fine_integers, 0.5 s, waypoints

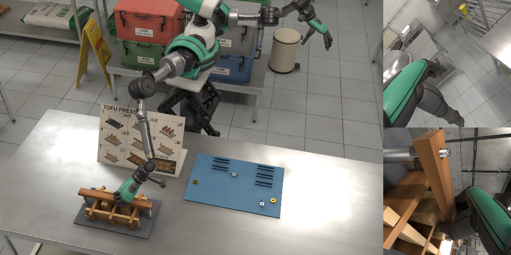R -50 -832 894, -69 -9 -71, 12 -99 1, 7, tips 16 31 124, 16 60 125, 7 45 63, -11 43 56, -22 42 51. L 574 90 1274, 0 0 -100, -100 0 0, 96, tips 15 12 123, 21 -106 124, 4 -106 125, -13 -107 122, -28 -104 102. Base. Camera 612 -1699 2330, -25 68 -69, 93 36 1
-4969,-83199,89385,28577,1718,-11650,652,1610,3122,12395,1593,6045,12476,650,4502,6272,-1053,4296,5557,-2218,4231,5075,57377,9023,127446,22201,-22192,-21,9600,1513,1200,12309,2106,-10568,12423,400,-10623,12529,-1250,-10688,12155,-2811,-10442,10219,0,0,0

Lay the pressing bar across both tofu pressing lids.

-4950,-83206,89099,28576,1731,-11638,2126,1578,2085,12421,1596,7284,12518,650,4453,6724,-1053,4146,5957,-2168,4081,5375,57338,9011,127511,22216,-22204,-6,9600,1513,1199,12309,2106,-10568,12423,400,-10623,12529,-1250,-10688,12155,-2811,-10442,10219,-2,-28,-5
